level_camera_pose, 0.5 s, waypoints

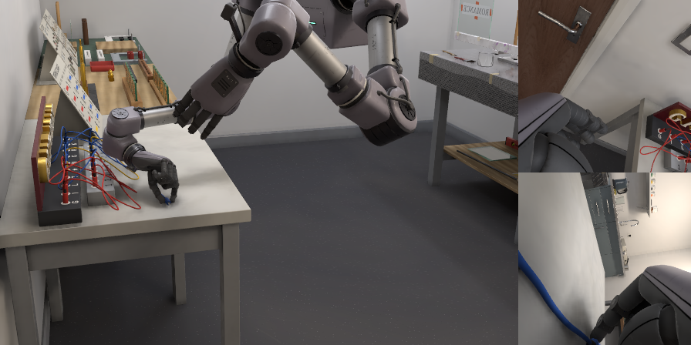R -238 634 1578, 21 68 -70, 97 -26 4, 0, tips 12 36 125, 22 60 127, 5 44 74, -11 40 66, -27 37 60. L -103 280 1203, -21 46 86, 70 -55 46, 96, tips 15 12 123, 26 -105 124, 5 -106 125, -16 -106 122, -40 -102 103. Base. Camera 648, 0 34 94, 100 0 0
R440658644521568430597474504000t500500500i500500500m500500500r500500500l500500500 L474570551479546586570445546096t500500500i500500500m500500500r500500500l500500500 B500500500

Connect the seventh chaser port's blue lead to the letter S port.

R441654644521569430597474504000t503509497i499490496m500500496r500500497l500500496 L475570551
